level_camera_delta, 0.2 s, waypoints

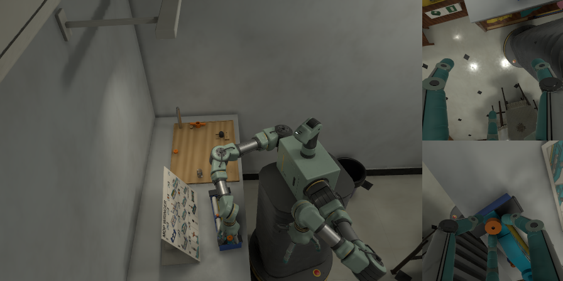R 6 1537 849, 0 100 -1, -55 1 84, 38, tips 0 -27 146, 23 14 146, -24 14 146. L 273 1295 673, 0 100 0, -30 0 95, 142, tips 0 82 147, 71 -41 147, -71 -41 147. Base. Camera 1624, -4 71 71, 100 6 0

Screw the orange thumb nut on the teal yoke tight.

R500500500500425501499t500500500i500500500m501500500 L500500500 B500500500
